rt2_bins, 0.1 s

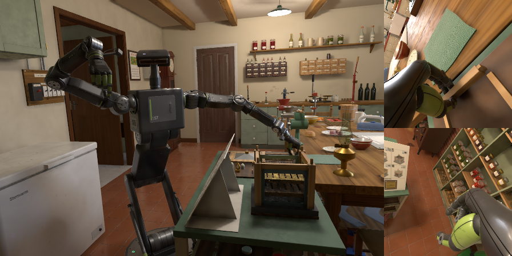R 375 -356 487, 0 0 -100, 100 0 0, 22, tips 15 21 124, 15 72 125, 6 43 74, -10 40 66, -21 39 60. L 348 804 29, -22 21 -95, -72 -70 1, 10, tips 15 -33 124, 23 -58 126, 7 -59 125, -10 -40 62, -21 -40 55. Base. Camera 1416 -597 514, -85 50 -17, 52 85 -4

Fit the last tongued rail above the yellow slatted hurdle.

0 128 128 128 128 128 128 198 128 128 128 128 128 128 128 128 128 128 128 128 128 128 128 128 127 130 128 128 128 255 128 130 129 129 126 128 128 128 128 128 128 127 127 128 127 128 128 128
